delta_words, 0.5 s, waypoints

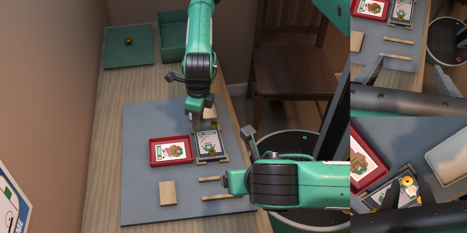R 27 741 722, -1 100 0, 33 0 95, 32. L 121 627 429, -6 79 61, 100 1 9, 90. Camera 1603, -4 70 71, 100 6 0

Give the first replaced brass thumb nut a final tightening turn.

R right 28 up 48 away 42 ccw 33 tipleft 15 open 68 L right 0
